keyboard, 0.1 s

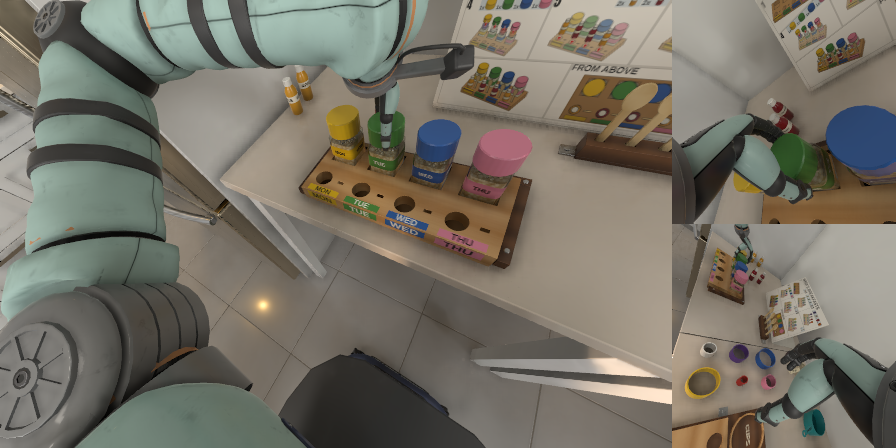R 601 60 -68, 0 100 0, -28 0 96, 64, tips 12 1 105, 18 78 105, 4 78 105. L 32 239 322, 2 100 -1, -8 -1 -100, 64, tips 12 -1 104, 17 -78 105, 4 -78 105. Base. Head 33 40. Camera 1150, -17 84 52, 98 20 0

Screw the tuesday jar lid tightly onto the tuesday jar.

L> r1 s1 q4
